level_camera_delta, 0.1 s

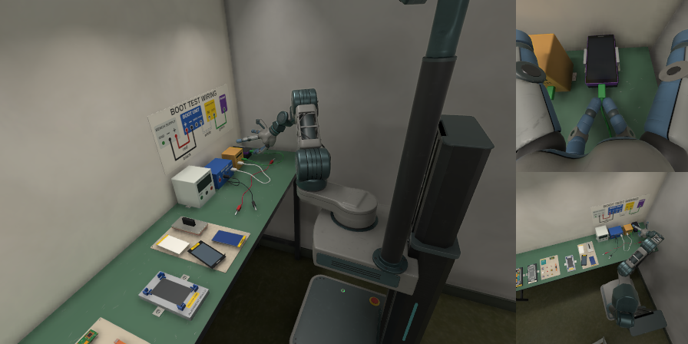R -66 580 1296, -66 70 26, 74 54 41, 121, tips 0 -126 136, 126 0 136, 0 14 159, -14 0 159. Base. Camera 635, -4 49 87, 100 9 0

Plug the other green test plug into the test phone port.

R500500500500500500485t500500500i500500500m500489495r511500495 B500500501
